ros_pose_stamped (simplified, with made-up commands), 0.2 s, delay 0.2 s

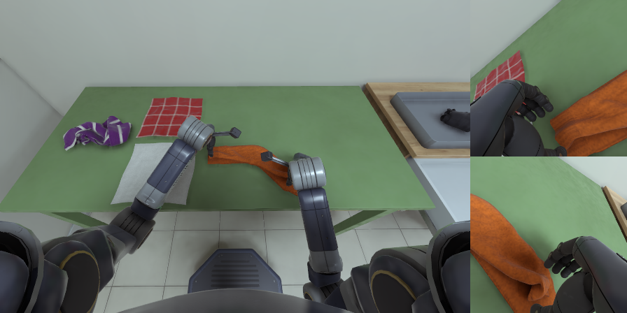R 403 -198 849, 0 0 -100, 88 -47 0, 53, tips 15 13 124, 21 80 125, 4 81 125, -12 81 122, -28 83 109. L 517 90 861, 0 0 -100, -100 -7 0, 52, tips 15 -14 124, 21 -80 125, 4 -80 125, -13 -81 122, -27 -83 109. Base. Head 0 56. Camera 104 0 1411, 56 0 -83, 0 -100 0
right_pose: {position: {x: 0.4032, y: -0.1984, z: 0.8486}, orientation: {x: -0.857, y: -0.516, z: 0.002, w: 0.001}}
right_gripper: {position: 0.0529}
right_thumb: {thumb_x: 0.0146, thumb_y: 0.0126, thumb_z: 0.1242}
right_index: {index_x: 0.0212, index_y: 0.0805, index_z: 0.1251}
right_middle: {middle_x: 0.0040, middle_y: 0.0806, middle_z: 0.1251}
right_ring: {ring_x: -0.0123, ring_y: 0.0810, ring_z: 0.1219}
right_little: {little_x: -0.0278, little_y: 0.0826, little_z: 0.1094}
left_pose: {position: {x: 0.5171, y: 0.0900, z: 0.8609}, orientation: {x: 0.732, y: -0.681, z: 0.000, w: 0.002}}
left_gripper: {position: 0.0518}
left_thumb: {thumb_x: 0.0151, thumb_y: -0.0136, thumb_z: 0.1240}
left_index: {index_x: 0.0211, index_y: -0.0804, index_z: 0.1251}
left_middle: {middle_x: 0.0037, middle_y: -0.0803, middle_z: 0.1252}
left_ring: {ring_x: -0.0126, ring_y: -0.0806, ring_z: 0.1215}
left_little: {little_x: -0.0273, little_y: -0.0828, little_z: 0.1095}
base: {forward: 0.0000, left: 0.0000, turn_left: 0.000}
head: {pan: -0.001, tilt: 0.978}

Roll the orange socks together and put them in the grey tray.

right_pose: {position: {x: 0.4023, y: -0.1994, z: 0.8582}, orientation: {x: -0.797, y: -0.604, z: 0.000, w: 0.000}}
right_gripper: {position: 0.0533}
right_thumb: {thumb_x: 0.0149, thumb_y: 0.0126, thumb_z: 0.1237}
right_index: {index_x: 0.0212, index_y: 0.0811, index_z: 0.1252}
right_middle: {middle_x: 0.0046, middle_y: 0.0813, middle_z: 0.1247}
right_ring: {ring_x: -0.0122, ring_y: 0.0812, ring_z: 0.1219}
right_little: {little_x: -0.0280, little_y: 0.0817, little_z: 0.1089}
left_pose: {position: {x: 0.5171, y: 0.1137, z: 0.8839}, orientation: {x: 0.727, y: -0.687, z: 0.000, w: 0.002}}
left_gripper: {position: 0.0522}
left_thumb: {thumb_x: 0.0152, thumb_y: -0.0131, thumb_z: 0.1237}
left_index: {index_x: 0.0211, index_y: -0.0814, index_z: 0.1245}
left_middle: {middle_x: 0.0037, middle_y: -0.0807, middle_z: 0.1246}
left_ring: {ring_x: -0.0127, ring_y: -0.0808, ring_z: 0.1211}
left_little: {little_x: -0.0272, little_y: -0.0830, little_z: 0.1094}
